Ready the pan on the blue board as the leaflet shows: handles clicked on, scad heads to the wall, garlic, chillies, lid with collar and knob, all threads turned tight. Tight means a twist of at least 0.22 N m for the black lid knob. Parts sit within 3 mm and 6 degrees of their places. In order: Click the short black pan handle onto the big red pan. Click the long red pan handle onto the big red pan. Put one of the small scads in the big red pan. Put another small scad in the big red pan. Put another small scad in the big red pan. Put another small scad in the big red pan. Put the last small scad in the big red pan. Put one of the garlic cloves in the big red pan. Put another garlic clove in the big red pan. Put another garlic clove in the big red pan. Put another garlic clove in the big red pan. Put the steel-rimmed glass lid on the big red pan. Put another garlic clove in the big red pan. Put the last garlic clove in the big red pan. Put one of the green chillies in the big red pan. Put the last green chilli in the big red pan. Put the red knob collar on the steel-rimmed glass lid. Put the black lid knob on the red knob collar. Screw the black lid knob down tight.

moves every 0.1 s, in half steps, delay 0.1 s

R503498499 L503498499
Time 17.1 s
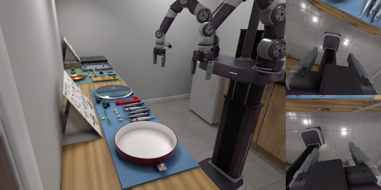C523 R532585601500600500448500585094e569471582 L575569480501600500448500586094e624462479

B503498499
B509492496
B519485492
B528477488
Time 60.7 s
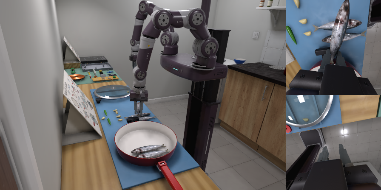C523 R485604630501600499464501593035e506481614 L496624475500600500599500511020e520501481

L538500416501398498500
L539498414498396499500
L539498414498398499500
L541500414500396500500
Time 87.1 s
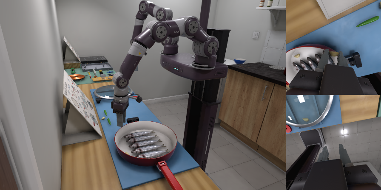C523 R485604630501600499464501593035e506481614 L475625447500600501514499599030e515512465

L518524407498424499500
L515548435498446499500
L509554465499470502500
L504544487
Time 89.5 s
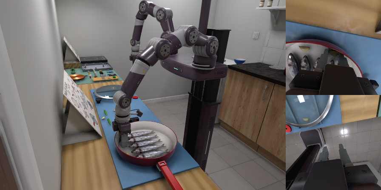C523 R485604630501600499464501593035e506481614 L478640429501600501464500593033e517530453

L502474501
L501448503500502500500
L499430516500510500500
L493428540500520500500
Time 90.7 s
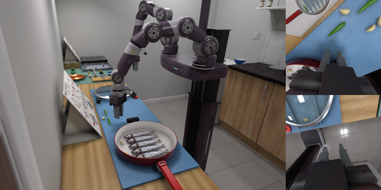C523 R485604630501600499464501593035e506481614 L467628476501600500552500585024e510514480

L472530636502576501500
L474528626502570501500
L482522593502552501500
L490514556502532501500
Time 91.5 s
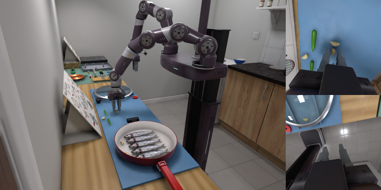C523 R485604630501600499464501593035e506481614 L461636507501600500591499541024e506526502

hold
hold
L503506499
L503514497
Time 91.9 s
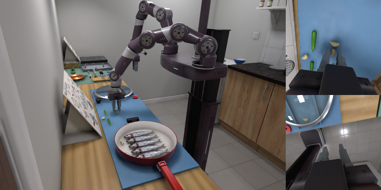C523 R485604630501600499464501593035e506481614 L461636508501600500591499541024e506526502

L503520497
L503520499
L502514501
L502506501500500500489
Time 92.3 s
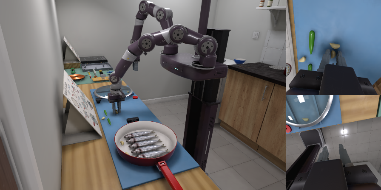C523 R485604630501600499464501593035e506481614 L461640507501600500591499541024e506529501

L503502499
hold
hold
L504496495500500500497
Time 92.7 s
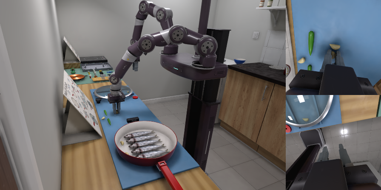C523 R485604630501600499464501593035e506481614 L461641508501600500591499541015e506530502

L507486479
L510472457
L518456418
L526444382
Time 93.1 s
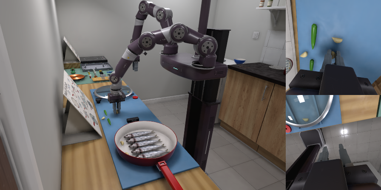C523 R485604630501600499464501593035e506481614 L462637501501600500591499541015e506527499

L533440361500502500500
L533444355e527452412
L533462355
L533482355499502497500
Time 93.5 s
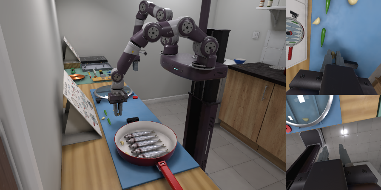C523 R485604630501600499464501593035e506481614 L467626474500600501592500540015e510514482

L533492353
L533498355498502499500
L533498355
L531504359
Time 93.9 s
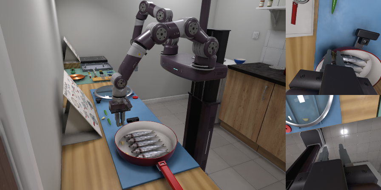C523 R485604630501600499464501593035e506482614 L473625444500600502592499539015e515514464

L529524373
L525544399498502499500
L516552438
L507546473
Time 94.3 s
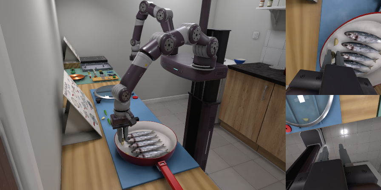C523 R485604630501600499464501593035e506482614 L478631420501600502593499538015e519524450

L501526496
hold
hold
hold
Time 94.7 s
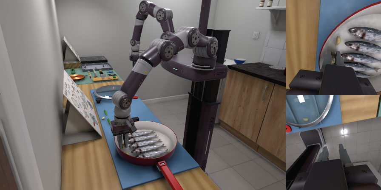C523 R485604630501600499464501593035e506482614 L479636419501600501593499538015e520530448

L502506501
L499512502
L499516502
L502514501
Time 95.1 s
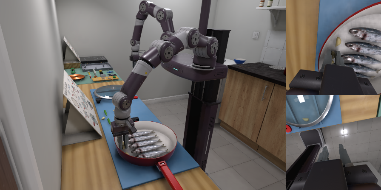C523 R485604630501600499464501593035e506482614 L478637419501600501593499538015e520531448

L502510501
L502506501500500500503
L502502501
hold
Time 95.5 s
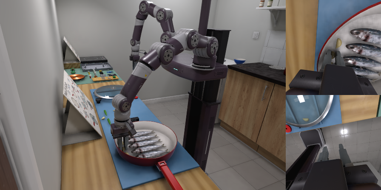C523 R485604630501600499464501593035e506482614 L478640419501600501593499538018e519534448

hold
hold
hold
L502476501
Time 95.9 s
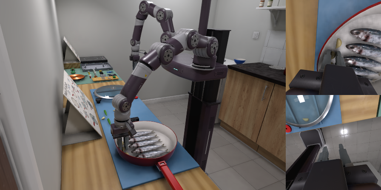C523 R485604630501600499464501593035e506482614 L478640420501600501593499538018e519534448

L501452509
L497432541
L492426577500500500520
L487446610
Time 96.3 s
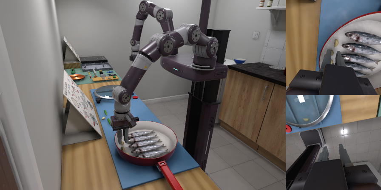C523 R485604630501600500464501593035e506482614 L478630425500600501593500538018e519525450

L486476628
L485496638
L485500638
L486500632502502501500
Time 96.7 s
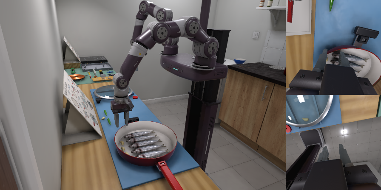C523 R485604630501600499464501593035e506482614 L474625451500600500593500538038e515513464

L488500620
L492502588
L497506554
L501506523
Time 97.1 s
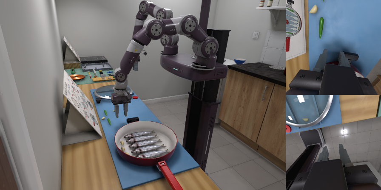C523 R485604630501600499464501593035e506482614 L472625472500600500593500537038e512511479

hold
hold
hold
B500499500
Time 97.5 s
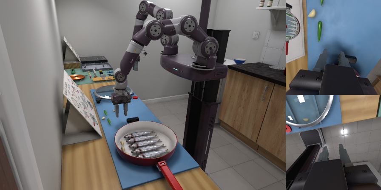C523 R485604630501600499464501593035e506482614 L472626474500600500593499537038e512512480

B500492500
B500480500
B499465500
B499453500
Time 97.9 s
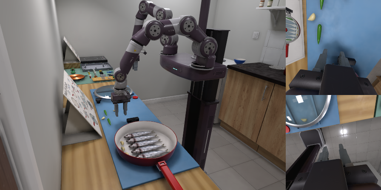C523 R484603633500600500464500593035e505482617 L470626478500600501593499537038e511512484

B499445500
B499442499
B499444499
B499450500
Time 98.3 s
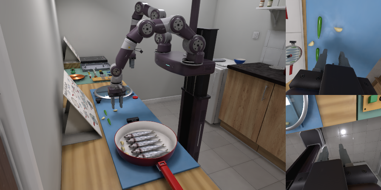C523 R476604657501600499464501593035e498482637 L462626501500600500593499537038e503512504

B499461500
B499473500
B500488500
hold
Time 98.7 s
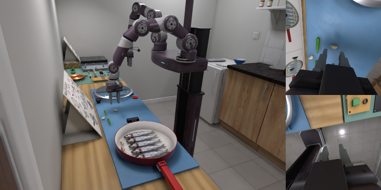C523 R471604671501600499464501593035e492481653 L457626515501600500593499537038e497512519

hold
hold
hold
hold
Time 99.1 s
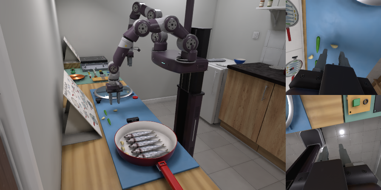C523 R471604669501600500464501593035e492481654 L457626513500600501593499537038e497512520

hold
hold
hold
hold
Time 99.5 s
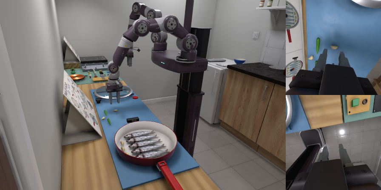C523 R471604670501600499464501593035e492482654 L457626514500600500593499537038e497512520

hold
L504518501
L504536501
L504546501
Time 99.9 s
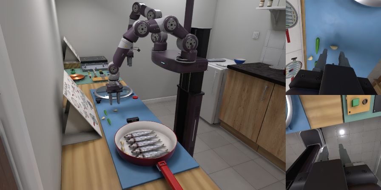C523 R471604670501600499464501593035e492482654 L457629514501600500593499537038e497513520

L503540499
L503524499
L504508499
hold
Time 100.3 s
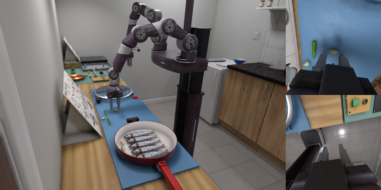C523 R471604670501600499464501593035e492482654 L457636514501600500593499537038e495520520

hold
L501506498500502500500
L501514498
L503520499
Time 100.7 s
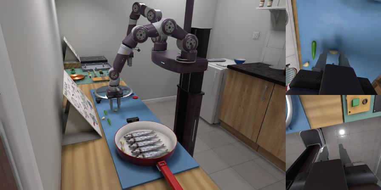C523 R471604670501600499464501593035e492482654 L457637514501600500593499536038e495520520

L503520499
L502514501
L502506501500500500490
hold
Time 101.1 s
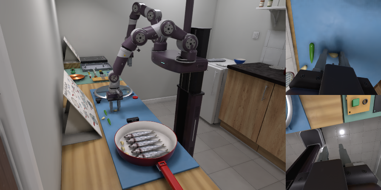C523 R471604670501600499464501593035e492482654 L457640514501600500593499536038e494524520

hold
L503500499500500500497
L506498496500498500500
L516486482500492500500
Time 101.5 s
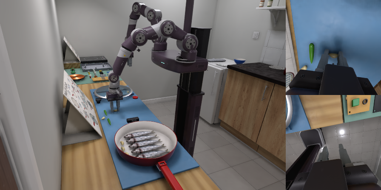C523 R471604670501600499464501593035e492482654 L457641514501600500593499536030e494524520

L531472464500482500500
L557454434500466500500
L581444406500452500500
L595440388500444500500
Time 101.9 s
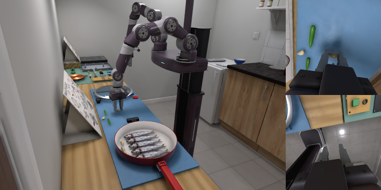C523 R471604670501600499464501593035e492482654 L465634505500600500585499552030e498518515

L598446387501444498500
L600462385501442498500
L600482385499440497500
L598496387499442497500
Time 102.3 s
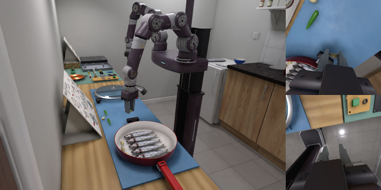C523 R471604670501600499464501593035e492482654 L485625481499600502557499582030e510505499

L598498387499442497500
L601500384499440497500
L601502384499440497500
L600514387499442497500
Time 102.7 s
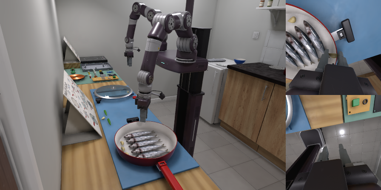C523 R471604670501600499464501593035e492482654 L505625458500600502519498598030e524504483

L598528387499442497500
L595540388496444499500
L590542397496448499500
L568534426498462499500
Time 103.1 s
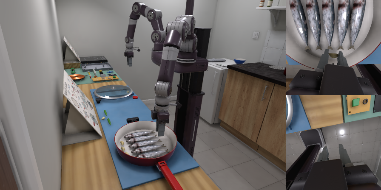C523 R471604670501600499464501593035e492482654 L524631435500600502478498598030e537512469

L540524456498478499500
L517512480496490499500
hold
hold
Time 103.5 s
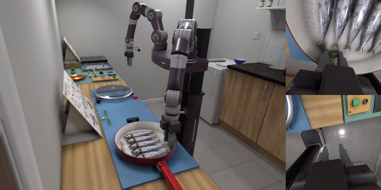C523 R471604669501600499464501593035e492482654 L531636427500600501464499593030e544520464

L499496502500500500500
L502498501
L500504500
L500510500
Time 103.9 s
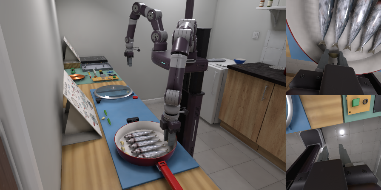C523 R471604670501600499464501593035e492482654 L531636427500600501464499593030e544520464

L499514502
L501516503
L501512503
L500506500500500500510
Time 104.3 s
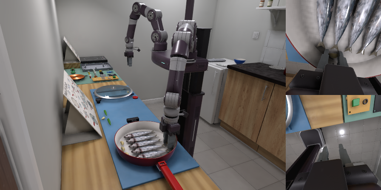C523 R471604669501600499464501593035e492482654 L531639427500600501464499593030e544523463

L502502501500500500503
hold
hold
L502498501
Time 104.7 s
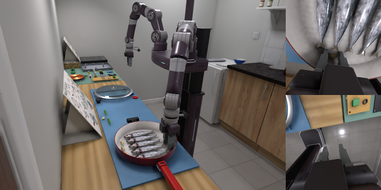C523 R471604670501600499464501593035e492482654 L531639427500600501464499593033e544524463

hold
hold
hold
hold
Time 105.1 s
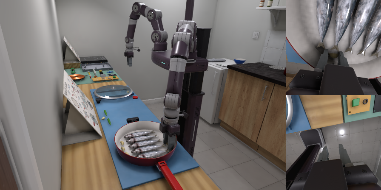C523 R471604670501600499464501593035e492482654 L531639427500600501464499593033e544524463

R496502486 L501476503
R490504465 L504448506
R479512430 L517416520
R469522402500500500485 L534396543
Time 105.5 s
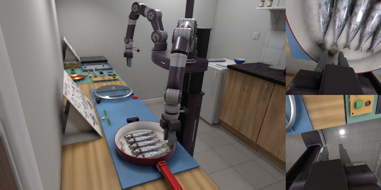C523 R469605665501600500464501593035e490482652 L531633428500600500464500593033e544519464

R464528379 L558382574
R461528374 L576386596
R461528374 L585408608
R462530372 L582432604
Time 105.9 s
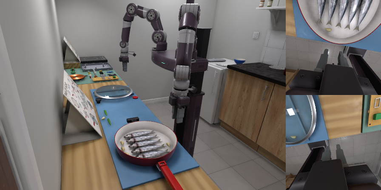C523 R462610640501600501464500593020e481485637 L543610443499600499464500593033e551494474

R461530369 L561464579504498499500
R461528367 L537486548
R460528365 L518498521
R461528369
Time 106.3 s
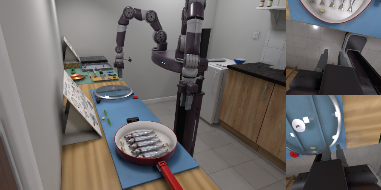C523 R454616614501600501464499593020e474491618 L554603457499600500463499593033e559482485

R461528374
R467526388497500501500
R476520419
R486512453
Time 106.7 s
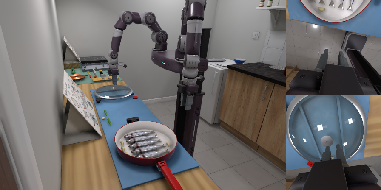C523 R446623589501600502464499593020e471499600 L554603456500600501463499593033e559482485

R495504484
R499502497 L501498504
hold
hold
